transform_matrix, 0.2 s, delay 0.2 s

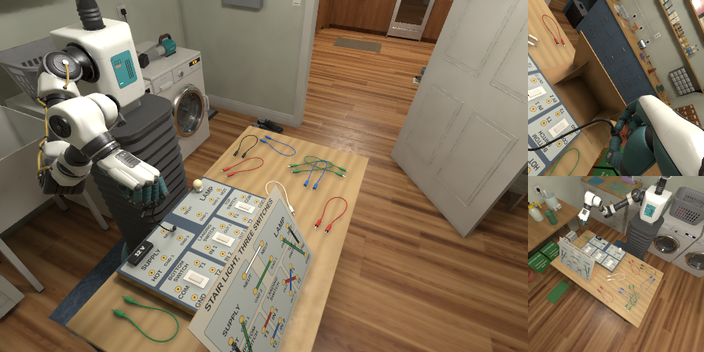R 516 -425 342, 12 -24 -96, 96 27 5, 2, tips 17 34 106, 18 58 108, 7 45 63, -10 43 56, -22 42 50. Base. Camera 913 -710 830, -29 68 -67, 91 41 3
matrix: -0.248 0.961 0.121 0.516 0.932 0.271 -0.239 -0.425 -0.262 0.053 -0.963 0.342; gripper: 0.002; thumb: 0.017 0.034 0.106; index: 0.018 0.058 0.108; middle: 0.007 0.045 0.063; ring: -0.010 0.043 0.056; little: -0.022 0.042 0.050
base: 0.000 0.000 0.000

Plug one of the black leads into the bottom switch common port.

matrix: -0.288 0.917 0.274 0.550 0.913 0.350 -0.209 -0.396 -0.288 0.190 -0.939 0.395; gripper: 0.000; thumb: 0.019 0.045 0.100; index: 0.020 0.048 0.102; middle: 0.007 0.045 0.062; ring: -0.011 0.043 0.055; little: -0.021 0.042 0.051
